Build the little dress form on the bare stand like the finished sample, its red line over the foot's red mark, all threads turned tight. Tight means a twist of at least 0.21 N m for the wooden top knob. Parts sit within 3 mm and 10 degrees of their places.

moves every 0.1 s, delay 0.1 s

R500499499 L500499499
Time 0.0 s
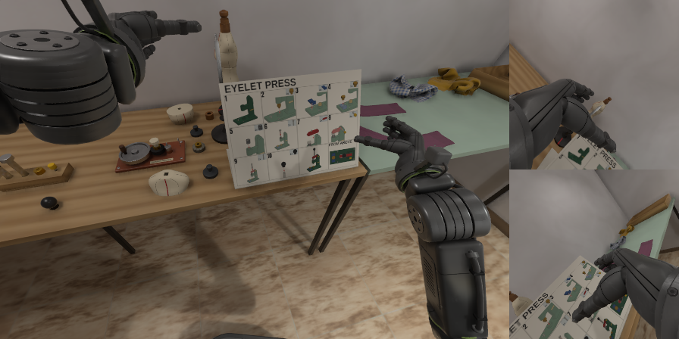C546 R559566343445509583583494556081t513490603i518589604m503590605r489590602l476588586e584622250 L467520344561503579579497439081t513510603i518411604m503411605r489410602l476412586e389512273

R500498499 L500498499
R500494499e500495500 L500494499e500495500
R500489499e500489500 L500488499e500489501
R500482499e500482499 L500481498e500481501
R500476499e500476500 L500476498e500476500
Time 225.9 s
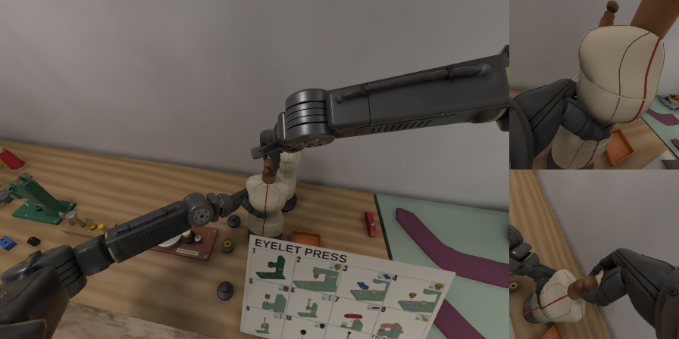C546 R506588341501600502466498594015t511519605i515556606m505538559r491535552l482534546e583522295 L505633340586547479476500403058t512493605i517419607m503426606r489424603l477424591e403605282

Rt502496499i499504499
Rt500496499i500504499
Rt495498500i505502500
Rt488501500i511499500
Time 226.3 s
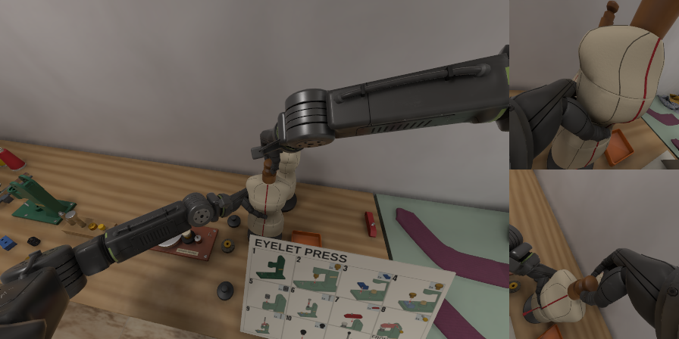C546 R506588341501600502466498594020t514516604i512559605m505538559r491535552l482534546e583522295 L505633340586547479476500403058t512493605i517419607m503426606r489424603l477424591e403605282

Rt485505500i515495500
Rt488508500i511493500
Rt496509500i504492499
Rt504511500i496489498
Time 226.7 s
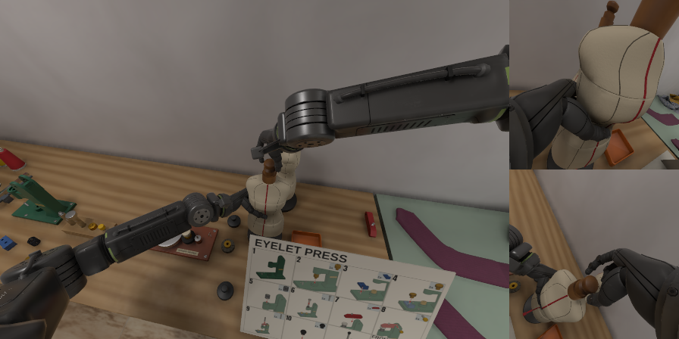C546 R506588341501600502466498594015t499519604i527556606m505538559r491535552l482534546e583522295 L505633340586547479476500403058t512493605i517419607m503426606r489424603l477424591e403605282

Rt509512499i493487497
Rt511509500i494491498
Rt511508499
Rt511508499i494492497
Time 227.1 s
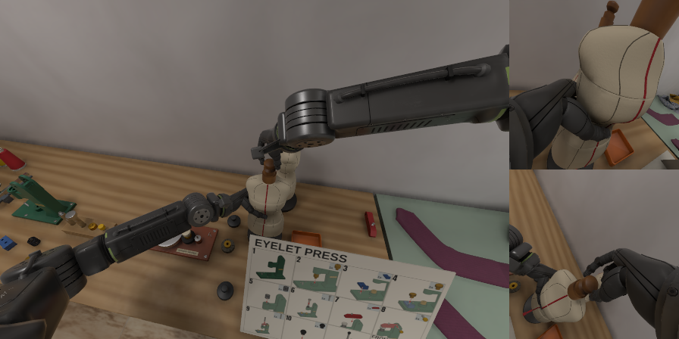C546 R506588341501600502466498594007t500524605i526550605m505538559r491535552l482534546e583522295 L505633340586547479476500403058t512493605i517419607m503426606r489424603l477424591e403605282

Rt511509498i493492496
Rt512509498i493491496
Rt512510497i493491496
Rt512511497i494490496
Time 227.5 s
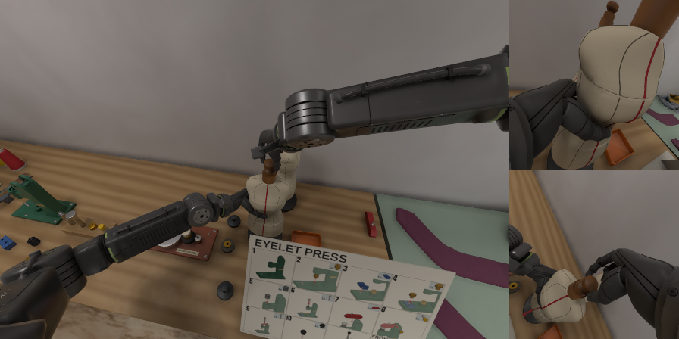C546 R506588341501600502466498594012t504521605i521553606m505538559r491535552l482534546e583522295 L505633340586547479476500403058t512493605i517419607m503426606r489424603l477424591e403605282

Rt511512497i495489496
Rt509513497
Rt504500500i498500500
Rt502497500i498503500
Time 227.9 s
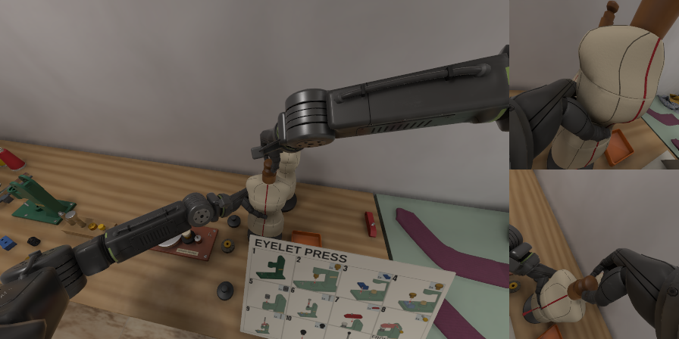C546 R506588341501600502466498594016t512519605i513555605m505538559r491535552l482534546e583522295 L505633340586547479476500403058t512493605i517419607m503426606r489424603l477424591e403605282

Rt501496500i499504500
Rt498497500i503503500
R501500499t491500500i509500500
Rt486504500i514496500
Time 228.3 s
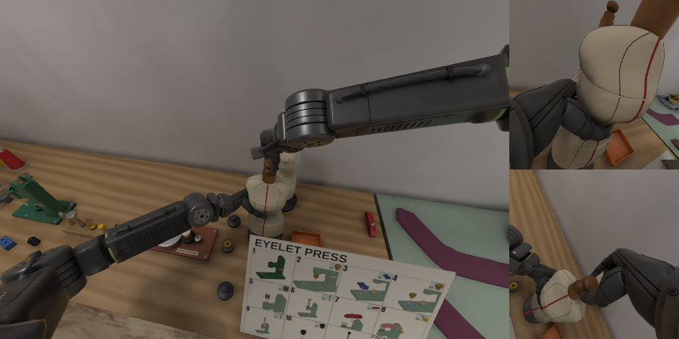C546 R506588341501600502466498594021t514515605i513559606m505538559r491535552l482534546e583522295 L505633340586547479476500403058t512493605i517419607m503426606r489424603l477424591e403605282

Rt486507500i513494500
Rt493508499i507493499
Rt501510499i499491498
Rt508512499i494488497
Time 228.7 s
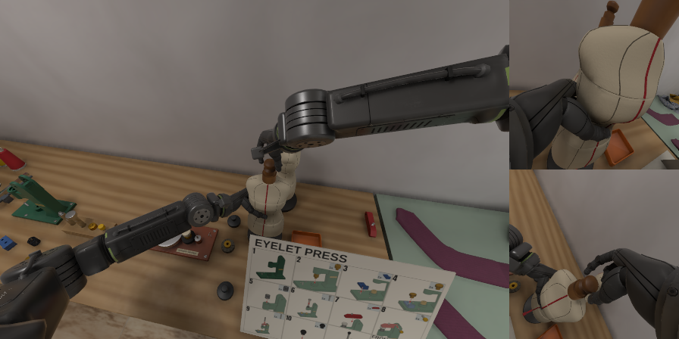C546 R506588341501600502466498594013t498521605i528554606m505538559r491535552l482534546e583522295 L505633340586547479476500403058t512493605i517419607m503426606r489424603l477424591e403605282

Rt509512499i493488497
Rt510509500i494491498
Rt510508499
Rt511509499i493492497
